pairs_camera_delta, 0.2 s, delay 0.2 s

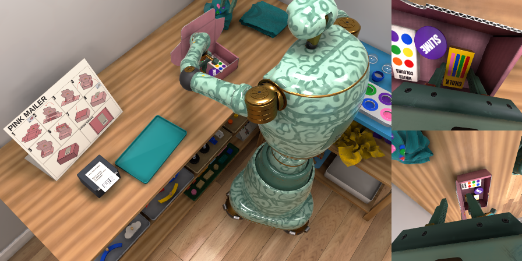R 146 -579 1677, -23 69 69, 69 61 -39, 45. L 19 -277 1742, 0 55 84, -73 57 -38, 50. Base. Camera 1341, 0 -54 -84

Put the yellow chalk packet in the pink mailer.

R: position x=+0 y=+0 z=+0 | L: position x=+0 y=+2 z=+2 rotation rx=+0.1 ry=+0.0 rz=+0.0 grip=+15 | base forward=+0 left=+0 turn_left=+0.0
